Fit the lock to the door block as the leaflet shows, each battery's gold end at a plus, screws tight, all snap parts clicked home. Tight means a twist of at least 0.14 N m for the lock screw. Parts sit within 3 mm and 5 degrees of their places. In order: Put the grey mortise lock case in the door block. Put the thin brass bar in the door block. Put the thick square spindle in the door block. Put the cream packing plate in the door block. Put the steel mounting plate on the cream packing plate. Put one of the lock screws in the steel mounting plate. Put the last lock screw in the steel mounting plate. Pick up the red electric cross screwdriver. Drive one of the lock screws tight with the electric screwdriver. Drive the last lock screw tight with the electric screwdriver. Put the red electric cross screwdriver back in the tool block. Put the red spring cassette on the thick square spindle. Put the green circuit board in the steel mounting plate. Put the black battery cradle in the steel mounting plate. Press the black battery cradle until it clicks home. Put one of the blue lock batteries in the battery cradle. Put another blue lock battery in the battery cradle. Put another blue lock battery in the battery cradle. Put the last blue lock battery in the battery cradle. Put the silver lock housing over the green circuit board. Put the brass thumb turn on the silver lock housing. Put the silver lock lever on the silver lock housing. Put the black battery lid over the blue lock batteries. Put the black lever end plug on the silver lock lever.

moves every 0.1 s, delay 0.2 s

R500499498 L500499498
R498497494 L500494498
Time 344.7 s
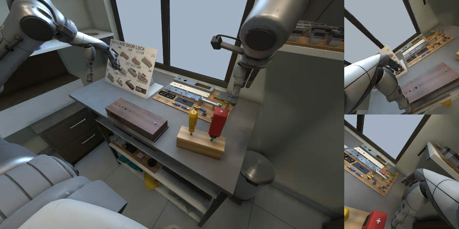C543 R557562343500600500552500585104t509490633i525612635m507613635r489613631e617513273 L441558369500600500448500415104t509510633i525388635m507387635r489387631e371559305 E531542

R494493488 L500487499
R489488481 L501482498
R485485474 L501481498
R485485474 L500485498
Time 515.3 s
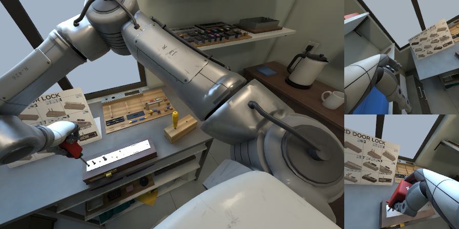C546 R412607313481598501509501600035t514523633i527574635m508576635r488546560e478518335 L350549216500600500563500422104t509510633i525388635m507387635r489387631e385553130 E461546

Rt504547480
Rt504547480
Rt504547480
Rt504547480
Rt504547480
Rt504547480
Rt504547480
R502504501t505547480
Rt505547480
R502503501t505547480
Rt505547480
R501503500t505547480
Rt505547480
Rt505547480
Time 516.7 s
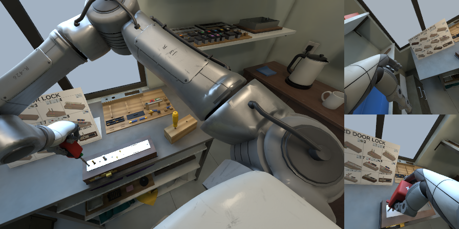C546 R412607313481598501509501600035t514523633i527574635m508576635r488546560e478518335 L350549216500600500563500422104t509510633i525388635m507387635r489387631e385553130 E461546

Rt505547480
Rt505547480
Rt505547480
Rt505547480
Rt505547480
Rt505547480
Rt505547480
Rt505547480
Rt505547480
Rt505547480
Rt505547480
Rt505547480
Rt505547480
Rt505547480
Rt505547480
Rt505547480
Rt505547480
Rt505547480
Rt505547480
Rt505547480
Rt505547480
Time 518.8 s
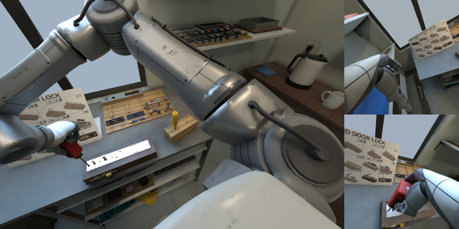C546 R412607313481598501510501600035t514523633i526574635m508575635r488546560e478518335 L350549216500600500563500422104t509510633i525388635m507387635r489387631e385553130 E461546

Rt505547480
Rt506547480
Rt506547480
Rt506547480
R502504501t506547480
R502504501500503500500t506547480
Rt506547480
R501503501t506547480
Rt506547480
Rt506547480
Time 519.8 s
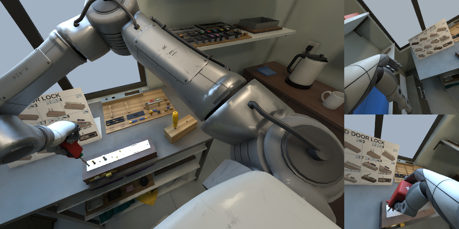C546 R412607313481598501511501599035t514523634i526574635m508575635r488546560e477518335 L350549216500600500563500422104t509510633i525388635m507387635r489387631e385553130 E461546

Rt506547480
Rt506547480
Rt506547480
Rt506547480
Rt506547480
Rt506547480
Rt506547480
Rt506547480
Rt506547480
Rt506547480
Rt506547480
Rt506547480
Rt506547480
Rt506547480
Rt506547480
Rt506547480
R502504500t506547480
Rt506547480
R501503500t506547480
Rt506547480
Rt506547480
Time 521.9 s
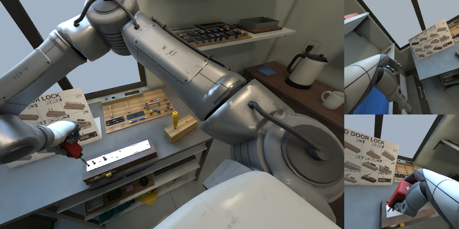C546 R412607313481598501511501599035t514523633i526574635m508575635r488546560e477518335 L350549216500600500563500422104t509510633i525388635m507387635r489387631e385553130 E461546

Rt506547480
Rt506547480
Rt506547480
Rt506547480
Rt506547480
Rt506547480
Rt506547480
Rt506547480
Rt506547480
Rt506547480
Rt506547480i496474491
Rt506547480
Rt507547480
Rt507547480
Rt507547480
Rt507547480
Rt507547480
Rt507547480
Rt507547480
Rt507547480
Rt507547480
Rt507547480
Rt507547480
Rt507547480
Rt507547480
Rt507547480
Rt507547480
Rt507547480
Rt507547480
Rt507547480
Rt507547480
Rt507547480
Rt507547480
Rt507547480
Rt507547480
Rt507547480
Rt507547480
Rt507547480
Rt507547480
Rt507547480
Rt507547480
Rt507547480
Rt507547480
Rt507547480
Rt507547480
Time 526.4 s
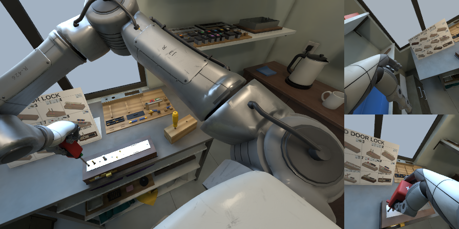C546 R412607313481598501511501599035t514523633i526574635m507575635r488546560e477518334 L350549216500600500563500422104t509510633i525388635m507387635r489387631e385553130 E461546

Rt507547480
Rt507547480
Rt507547480
Rt507547480
Rt507547480
Rt507547480
Rt507547480
Rt507547480
Rt507547480
Rt507547480
Rt507547480
Rt507547480
Rt507547480
Rt507547480
R502502500500500500500t507547480
R502500500500498500500t507547480
R502499500500497500500t507547480
R502498500501497500500t507547480
R501497500501498500500t507547480
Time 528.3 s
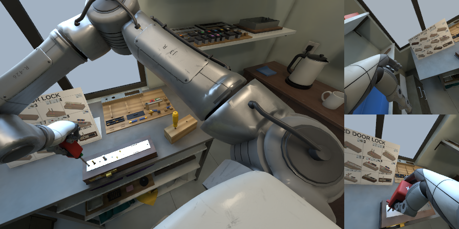C546 R412607313481598500508502600035t514524634i526575636m507575635r488546560e478518335 L350549216500600500563500422104t509510633i525388635m507387635r489387631e385553129 E461546

R501497500500498500500t507547480
R501496500500498501500t507547480
R502496501500498501500t507547480
R502496500500498500500t507547480
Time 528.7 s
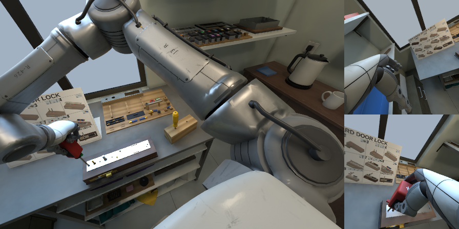C546 R412606313481598500505501600035t514524634i526575636m507575635r488546560e479517335 L350549216500600500563500422104t509510633i525388635m507387635r489387631e385553129 E461546

R502496500500498500500t507547480
R502494499500498500500t507547480
R502492499t507547480
R502493500500499500500t507547480
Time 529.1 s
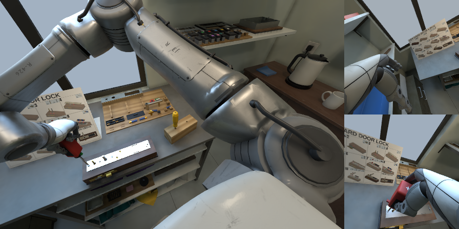C546 R412605313481598499502501600035t514524634i526575636m507575635r488546560e480516336 L350549216500600500563500422104t509510633i525388635m507387635r489387631e385553129 E461546

Rt507547480
R501498500t507547480m499476489
Rt507547480
Rt507547480
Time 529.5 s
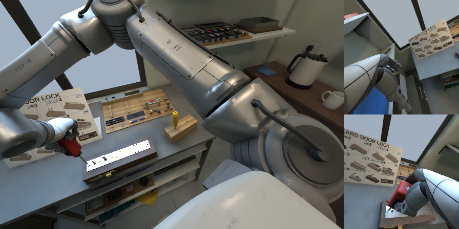C546 R412604313481598499501501600035t514524634i526575636m507575635r488546560e481515336 L350549216500600500563500422104t509510633i525388635m507387635r489387631e385553129 E461546

R502499499500505501500t507547480
R503499499501510501500t507547480
R502501499501509500500t507547480
R501502500t507547480
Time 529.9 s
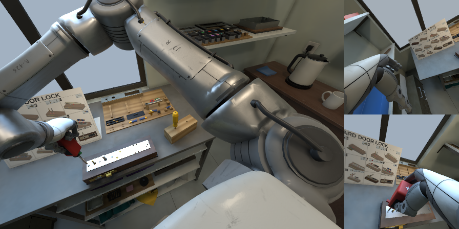C546 R412604313480598501508501600035t514524634i526575636m507575635r488546560e479516335 L350549216500600500563500422104t509510633i525388635m507387635r489387631e385553129 E461546

R502503500t507547480
R503503500t507547480
R502503500t507547480
R501502499t506547480
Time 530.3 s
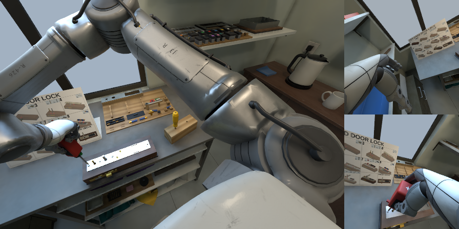C546 R412606313481598502511500599035t514524634i526575636m507575635r488546560e478517334 L350549216500600500563500422104t509510633i525388635m507387635r489387631e385553129 E461546

Rt506547480
Rt506547480
Rt506547480
Rt506547480
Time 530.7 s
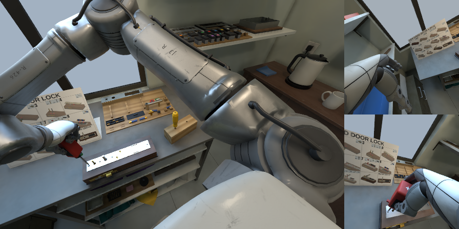C546 R412606313480598502511500599035t514523634i526575636m507575635r488546560e477517334 L350549216500600500563500422104t509510633i525388635m507387635r489387631e385553129 E461546

Rt506547480
R502502500t506547480
Rt506547480
R502503500t506547480
